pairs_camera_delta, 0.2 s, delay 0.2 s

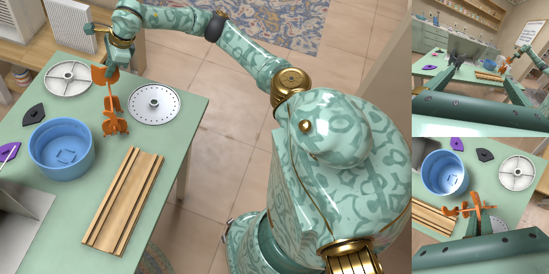R -285 -191 1163, -43 58 70, -30 -82 49, 5. L 104 417 726, -84 -45 29, 54 -75 38, 110. Base. Camera 1112, 9 -54 -84

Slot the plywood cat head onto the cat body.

R: position x=-7 y=-15 z=+36 rotation rx=-0.4 ry=+2.2 rz=+3.9 grip=-5 | L: position x=+0 y=+0 z=+0
